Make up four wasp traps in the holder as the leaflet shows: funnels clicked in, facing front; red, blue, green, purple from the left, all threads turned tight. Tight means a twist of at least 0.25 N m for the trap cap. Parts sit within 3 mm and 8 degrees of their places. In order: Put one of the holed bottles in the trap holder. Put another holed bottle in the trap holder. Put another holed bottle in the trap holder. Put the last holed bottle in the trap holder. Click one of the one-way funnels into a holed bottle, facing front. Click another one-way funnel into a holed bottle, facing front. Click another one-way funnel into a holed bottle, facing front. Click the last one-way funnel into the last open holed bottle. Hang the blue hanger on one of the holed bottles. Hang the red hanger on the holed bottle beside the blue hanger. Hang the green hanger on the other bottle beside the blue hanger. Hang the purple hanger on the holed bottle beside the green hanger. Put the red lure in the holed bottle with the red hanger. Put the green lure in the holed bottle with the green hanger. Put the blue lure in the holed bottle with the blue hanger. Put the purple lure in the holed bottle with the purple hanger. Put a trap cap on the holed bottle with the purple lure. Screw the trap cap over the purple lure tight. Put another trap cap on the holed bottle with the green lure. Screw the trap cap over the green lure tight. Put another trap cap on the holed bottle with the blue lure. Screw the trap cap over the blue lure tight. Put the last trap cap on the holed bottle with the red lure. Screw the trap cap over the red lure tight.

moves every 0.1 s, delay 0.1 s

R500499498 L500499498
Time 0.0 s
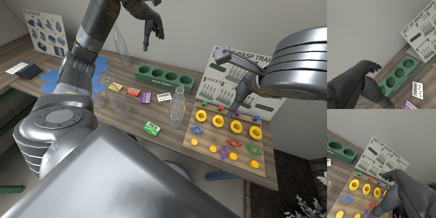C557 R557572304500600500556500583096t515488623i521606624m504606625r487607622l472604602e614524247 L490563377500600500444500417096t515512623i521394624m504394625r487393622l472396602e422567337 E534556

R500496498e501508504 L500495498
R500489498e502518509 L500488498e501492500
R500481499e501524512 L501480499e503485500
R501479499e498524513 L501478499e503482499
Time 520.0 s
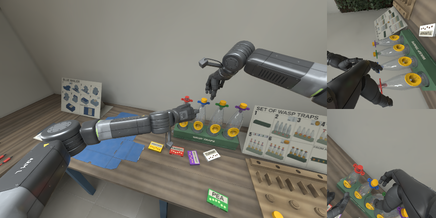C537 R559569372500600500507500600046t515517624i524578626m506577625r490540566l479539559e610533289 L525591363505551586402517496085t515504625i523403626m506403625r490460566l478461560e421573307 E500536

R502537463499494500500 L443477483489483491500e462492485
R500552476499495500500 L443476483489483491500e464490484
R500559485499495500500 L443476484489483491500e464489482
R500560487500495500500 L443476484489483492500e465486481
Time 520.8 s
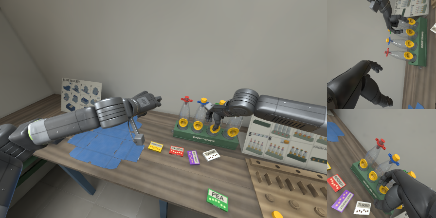C537 R561603353500600500494500600046t515517624i524578626m506577625r490540566l479539559e623547278 L482575350486574566420531449085t515504625i523403626m506403625r490460566l478461560e393565294 E500536

R501560487500495500500 L442476484489483491500e469483469
R500560487500495500500 L443476484489483491500
R501559487501495500500 L443476484489483491500
R501556488501495500500e499523500 L443476483489483491500
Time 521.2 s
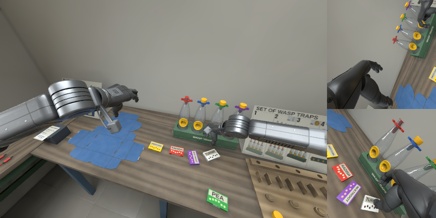C537 R562626348501600500487500599046t515517624i524578626m506577625r490540566l479539559e625556277 L460567344483584551438531428085t515504625i523403626m506403625r490460566l478461560e381559282 E500536

R501538491e498515501 L442476483489483491500
R500515496 L443476483489483492500
L442477484489483492500
L443477484489483492500
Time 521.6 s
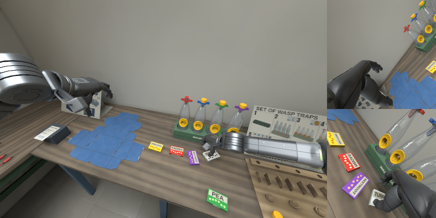C537 R562642345501600500482500598046t515517624i524578626m506577625r490540566l479539559e624563277 L438558338484592534459525412085t515504625i523403626m506403625r490460566l478461560e372555269 E500536

L443477484489484491500
L443477484489484491500
L443477484490483492500
L443477484490483492500
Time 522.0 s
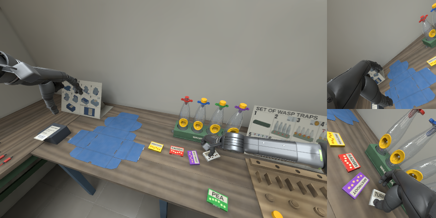C537 R562642345501600500483500598046t515517624i524578626m506577625r490540566l479539559e625563277 L416550331490598518482515403085t515504625i523403626m506403625r490460566l478461560e368552258 E500536

L443477484489483492500
L446479485490485492500
L465486490493490495500
L484493495
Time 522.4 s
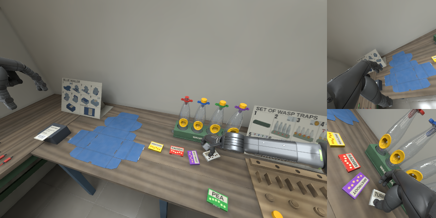C537 R562641345501600500483500598046t515517624i524578626m506577625r490540566l479539559e625563277 L395542325499600503504503400085t515504625i523403626m506403625r490460566l478461560e367550254 E500536

hold
L502499500
hold
hold
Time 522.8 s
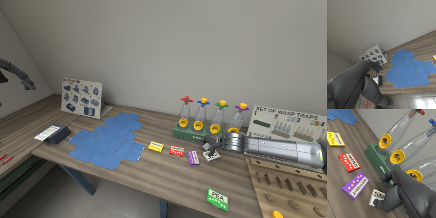C537 R562641345501600500483500598046t515517624i524578626m506577625r490540566l479539559e625563277 L391540323500600500508500400085t515504625i523403626m506403625r490460566l478461560e367550254 E500536

hold
R501500500 L503500501
hold
R502500500
hold
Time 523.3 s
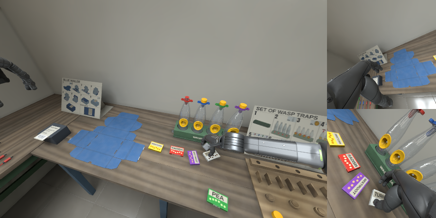C537 R562642345501600500483500598046t515517624i524578626m506577625r490540566l479539559e625563277 L392541324500600500508500400085t515504625i523403626m506403625r490460566l478461560e367550254 E500536

hold
hold
hold
B494496496
B484488488
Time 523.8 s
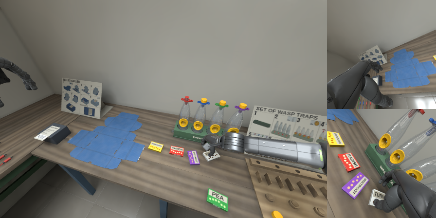C537 R562642345501600500483500598046t515517624i524578626m506577625r490540566l479539559e625563277 L392541324500600500508500400085t515504625i523403626m506403625r490460566l478461560e367550254 E500536

R502499498500500501500 B473479479
B463472472
B455466466
B450463463
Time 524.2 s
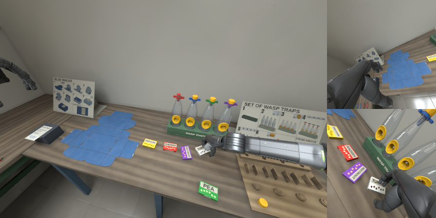C537 R564642344500600500483500598046t515517624i524578626m506577625r490540566l479539559e627562274 L393541323500600500508500400085t515504625i523403626m506403625r490460566l478461560e369550252 E500536

B448462461
R497499501 B449463462
B454467465
B461471470
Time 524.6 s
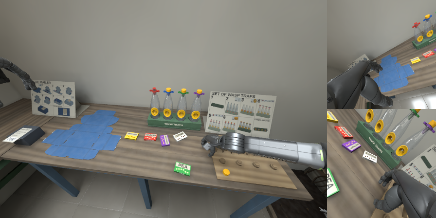C537 R562642346500600500483500598046t515517624i524578626m506577625r490540566l479539559e624563277 L391540324500600500508500400085t515504625i523403626m506403625r490460566l478461560e366550255 E500536

B470477476
B481485485
hold
hold
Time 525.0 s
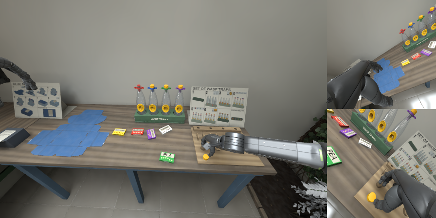C536 R562641346499600501483499598046t515517624i524578626m506577625r490540566l479539559e623563279 L391540324500600501508501400085t515504625i523403626m506403625r490460566l478461560e366550256 E500536

hold
hold
L503497497
hold
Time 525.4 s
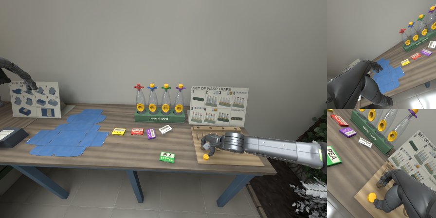C537 R562642345500600500483500598046t515517624i524578626m506577625r490540566l479539559e626563276 L392541324500600500508500400085t515504625i523403626m506403625r490460566l478461560e368550253 E500536

hold
hold
hold
hold
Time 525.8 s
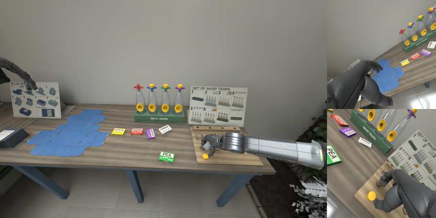C537 R562642346500600500483500598046t515517624i524578626m506577625r490540566l479539559e625563277 L392541324500600500508500400085t515504625i523403626m506403625r490460566l478461560e367550255 E500536

R499510499500501500500
R499518498
R500517498
R501507500500501500500
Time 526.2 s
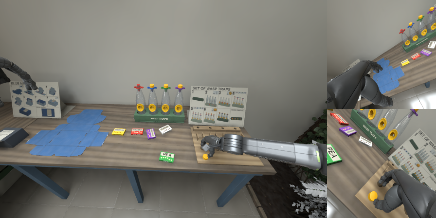C537 R562645345500600500483500599046t515517624i524578626m506577625r490540566l479539559e624564278 L392541324500600500508500400085t515504625i523403626m506403625r490460566l478461560e367550254 E500536

hold
hold
R500499499
hold
hold
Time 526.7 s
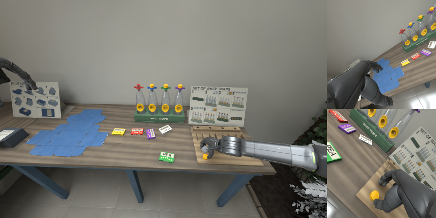C537 R562647345500600500484500599046t515517624i524578626m506577625r490540566l479539559e624566278 L392541324500600500508500400085t515504625i523403626m506403625r490460566l478461560e367550254 E500536

hold
R502508496
R504516494
R504521494
R502518497
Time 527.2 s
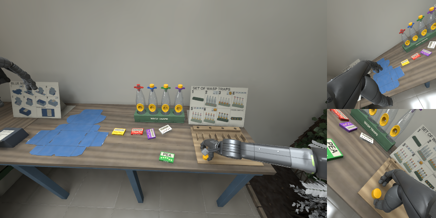C537 R563651344500600500484500599046t515517624i524578626m506577625r490540566l479539559e624567278 L392541324500600500508500400085t515504625i523403626m506403625r490460566l478461560e367550254 E500536

R501511499
R500505500500499500500
hold
Rt500503500i499497500m500497500
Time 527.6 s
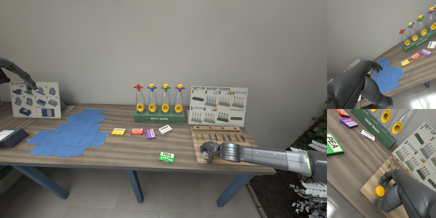C537 R563655344500600500484500599046t515517624i524578626m506577625r490540566l479539559e623570278 L392541324500600500508500400085t515504625i523403626m506403625r490460566l478461560e367550254 E500536

Rt500508500i499491500m500492500
Rt500505500i500494500m500494500
Rt500505499i500497499m500498499r500500499l500500499
Rt500501500i500497500m500498500r500500501l501500500
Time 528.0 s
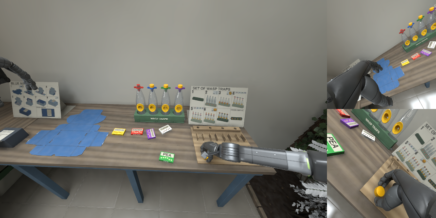C537 R563655344500600500483500599033t515523624i524571625m506571625r490540566l478539559e623570278 L392541324500600500508500400085t515504625i523403626m506403625r490460566l478461560e367550254 E500536

Rt500503500i500495500m500496500
Rr500500501l500500501
Rt500504500i500497500m500496500
Rt501500500i500499500m500501500
Rt500504499i500497499m500499499r500500499l500500499
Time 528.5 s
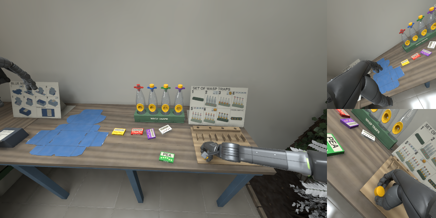C537 R563655344500600500483500599026t515525624i524566626m506567625r490540566l478539560e623570278 L392541324500600500508500400085t515504625i523403626m506403625r490460566l478461560e367550254 E500536

Rt501508498i499495499m500497499r500500497l501500497
Ri499496499
Rt500506499r500500497l501501497
Rr500500497l501500497
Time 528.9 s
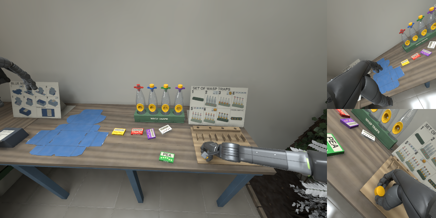C537 R563655344500600500483500599024t515527624i523566625m506566625r490540564l479539557e623570278 L392541324500600500508500400085t515504625i523403626m506403625r490460566l478461560e367550254 E500536

Ri500496499r500500497l500500498
Rr500500497l500500498
hold
Rt501507499i499496499m500497499r500501497l500501498
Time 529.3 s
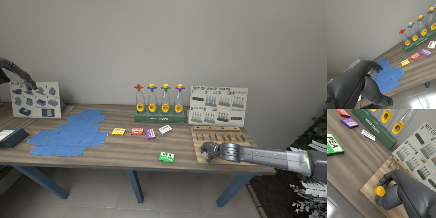C537 R563655344500600500483500599025t515526624i524565625m506566625r490540560l479540554e623570278 L392541324500600500508500400085t515504625i523403626m506403625r490460566l478461560e367550254 E500536

R500492500
R500478500t501508499i499495499m500496499l500501498
R499463505500497501500t501508498r500501498e505478498
R497453512500493501500l500501499
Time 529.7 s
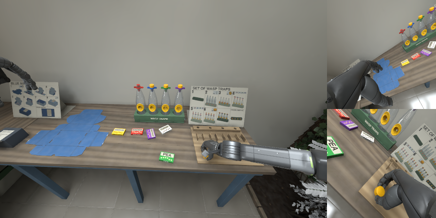C537 R563650344500600500483500599024t515527624i524565625m506566625r490541558l478541552e624568277 L392541324500600500508500400085t515504625i523403626m506403625r490460566l478461560e367550254 E500536

R495448519500489500500l500501499
R493446522500487500500r499501499
R493445524500485500500
R494445525500485500500t501509498
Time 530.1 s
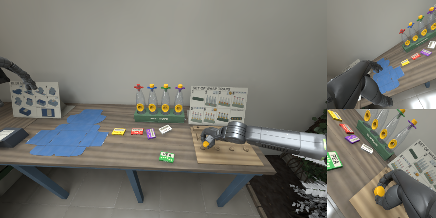C537 R560631351500600500469500595024t515527624i524565625m506566625r490542556l478542551e624558278 L392541324500600500508500400085t515504625i523403626m506403625r490460566l478461560e367550255 E500536

R493445525500485500500m500496499r500501500e491474510
R493445524500485500500e490475510
R493445524500486500500
R494446524500485500500
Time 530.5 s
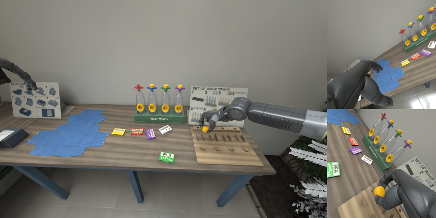C537 R558611360500600500452500587024t515527624i524565625m506566625r490543556l478542551e622548281 L392541324500600500508500400085t515504625i523403626m506403625r490460566l478461560e367550254 E500536

R493444524500485501500
R494445523500485501500
R493445523500485500500
R493446523500485500500e473484522
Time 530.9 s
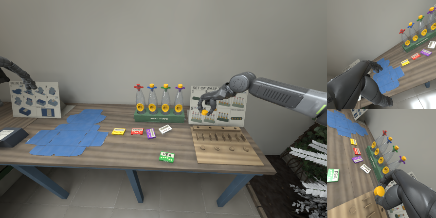C537 R555589370499600500436500577024t515527624i524565625m506566625r490543556l478542551e616543287 L392540324500600500508500400085t515504625i523403626m506403625r490460566l478461560e367550255 E500536

R494456519500488500500
R497475510
R500492502
hold
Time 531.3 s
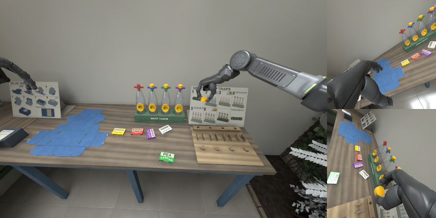C537 R553576376500600499426500567024t515527624i524565625m506566625r490543556l478542551e608538293 L392541324500600500508500400085t515504625i523403626m506403625r490460566l478461560e368550254 E500536

hold
hold
hold
R501500499
hold
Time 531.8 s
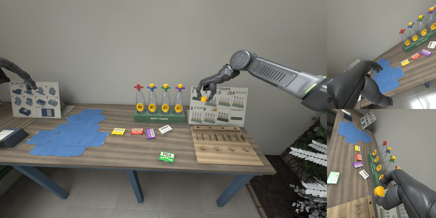C537 R553576376500600500426500568024t515527624i524565625m506566625r490543556l478542551e607538293 L392541324500600500508500400085t515504625i523403626m506403625r490460566l478461560e367550254 E500536

hold
hold
B503502503
B510507512
B521516525
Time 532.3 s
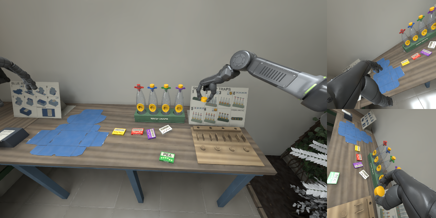C537 R553576376499600500426500568024t515527624i524565625m506566625r490543556l478542551e607538293 L392540324500600500508500400085t515504625i523403626m506403625r490460566l478461560e367550255 E500536

B532525539
B541532549
B547536556
B551539560
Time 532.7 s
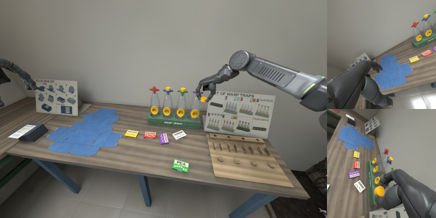C537 R552576377499600500426500568024t515527624i524565625m506566625r490543556l478542551e609539290 L391541324500600500508500400085t515504625i523403626m506403625r490460566l478461560e369550255 E500536

B550539560
R502498497t500509498m500495498 B547537557
R502497495 B542533551
B534527542
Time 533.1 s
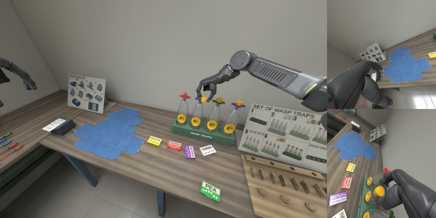C537 R553576375500600499426500568024t515527624i524565625m506566625r490543556l478542551e611538288 L392541323500600500508500400085t515504625i523403626m506403625r490460566l478461560e370550253 E500536

B525519531
B513510516
hold
hold
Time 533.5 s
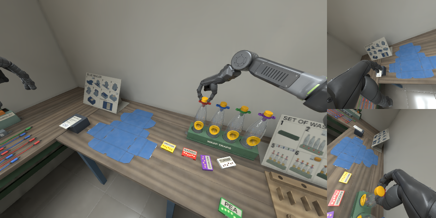C537 R554576375500600499426501568024t515527624i524565625m506565625r490543556l478542551e610538291 L393541323501600500508500400085t515504625i523403626m506403625r490460566l478461560e369550252 E500536

hold
hold
hold
hold
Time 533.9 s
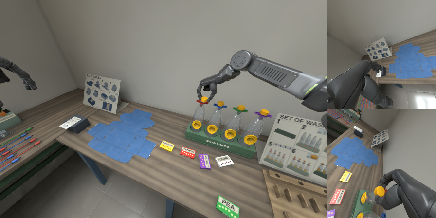C537 R553576376499600500426500568024t515527624i524565625m506565625r490543556l478542551e607538294 L392540324500600500508500400085t515504625i523403626m506403625r490460566l478461560e367550255 E500536

hold
hold
hold
hold
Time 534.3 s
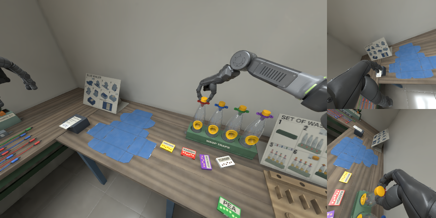C537 R553576376500600499426500568024t515527624i524565625m506565625r490543556l478542551e608538293 L392541324500600500508500400085t515504625i523403626m506403625r490460566l478461560e367550254 E500536

hold
R503485512 L520506505504506503500
R506475525500499500500 L539514510508512506500
R508483537 L553519513510516507500
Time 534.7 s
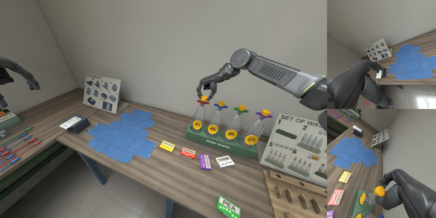C537 R554573379500600500426500568024t515527624i524565625m506565625r490543556l478542551e607538294 L396542325498600503504503400085t515504625i523403626m506403625r490460566l478461560e367550255 E500536

R509504538500498500500 L554519514511517507500
R507517529 L554519514511517507500
R505516518501499499500 L553519514511516507500
R504509507 L554519512511516507500
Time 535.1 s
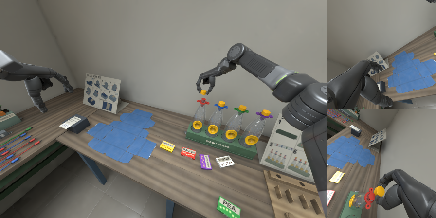C537 R556574391499600499425500566024t515527624i524565625m506565625r490543556l478542551e593540303 L415550331490598518481516403085t515504625i523403626m506403625r490460566l478461560e368553257 E500536

L553518512511516507500
L553519512511517508500e509507522
L552520513510517508500
R501499500 L552520513510517507500
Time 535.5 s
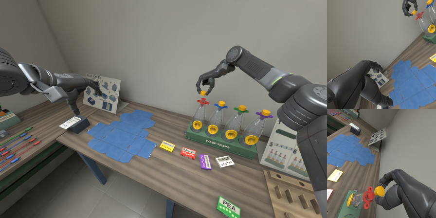C537 R557576392500600500425500566024t515527624i524565625m506565625r490543556l478542551e591541304 L435557337486593534459526412085t515504625i523403626m506403625r490460566l478461560e371555265 E500536

L552520514511516507500
L552520514511516507500
L551519513511516507500
L551519513511517507500
